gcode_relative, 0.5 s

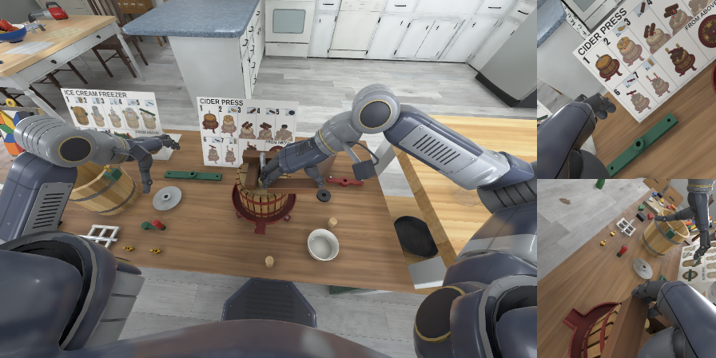R 362 -31 289, -1 -1 -100, -7 100 0, 96, tips 15 -23 117, 21 118 118, 4 117 120, -13 108 121, -28 106 101. L 402 336 264, 0 0 -100, -100 9 0, 96, tips 15 34 109, 21 -126 109, 4 -128 111, -13 -128 107, -30 -122 87. Base. Head 5 54. Camera 105 7 670, 58 5 -81, 9 -100 0

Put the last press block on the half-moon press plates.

T1 G91 G1 X42.6 Y76.0 Z-6.7 A0.1 B-0.3 C-2.8 S96.0
T2 G91 G1 X0.0 Y0.8 Z-0.3
